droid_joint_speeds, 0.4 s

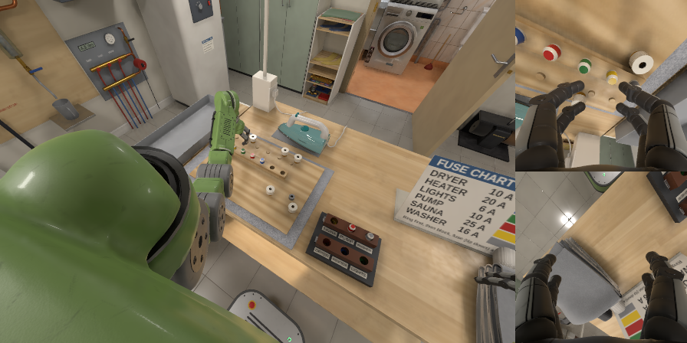R joints 29 -7 88 35 113 156 29, 468 -412 205, 0 1 -100, 58 81 1, 126, tips 18 -74 147, 18 74 147, -18 74 147, -18 -74 147. L joints 35 35 13 58 147 110 47, 593 545 99, 25 12 -96, -46 89 -1, 49, tips 18 33 147, 18 -32 147, -18 -33 147, -18 32 146. Torso joints 814. Base. Head 37 53. Camera 93 46 767, 48 37 -80, 60 -80 0

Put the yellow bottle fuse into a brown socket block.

[0.00, 0.00, 0.00, 0.00, 0.00, 0.00, 0.00, 0.00, 0.000, 0.000, 0.000, 0.000, 0.000, 0.000, 0.000, 0.000, 0.000, 0.000, 0.000, 0.000, 0.06, 0.13, -0.10, -0.14, 0.08, -0.18, 0.12, 0.60, 0.000, 0.000, 0.000, 0.000, 0.000, 0.000, 0.000, 0.000, 0.000, 0.000, 0.000, 0.000, 0.000, 0.000, 0.000, 0.000, 0.00, 0.00]
